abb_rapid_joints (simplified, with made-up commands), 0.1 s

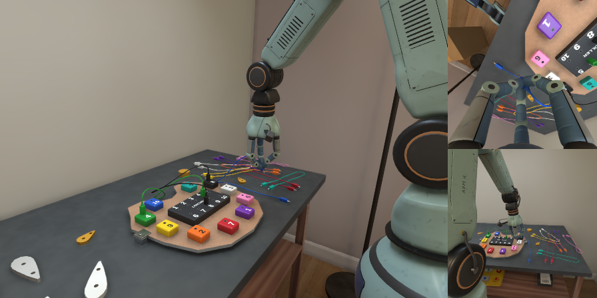R joints 11 3 126 -6 38 -13, 338 -95 898, 2 -11 -99, 99 12 0, 3, tips 0 -6 144, 11 3 145, -10 3 145. Torso joints 189. Base. Camera 34 569 1143, 53 -80 -27, -83 -56 3
MoveAbsJ [11.1,3.3,126.1,-6.4,38.2,-12.6], v10, fine, tool0;
g_MoveTo 2.6;
Set_thumb [0.0,-6.1,143.9];
Set_index [10.6,3.3,144.6];
Set_middle [-10.3,2.8,144.6];
Set_torso [188.6];
Set_base [0.0,0.0,0.0];

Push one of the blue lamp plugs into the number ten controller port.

MoveAbsJ [10.3,-1.5,131.2,-5.3,28.7,-11.7], v300, fine, tool0;
g_MoveTo 10.6;
Set_thumb [0.0,6.8,136.1];
Set_index [-16.4,-5.7,126.6];
Set_middle [15.7,-5.2,127.6];
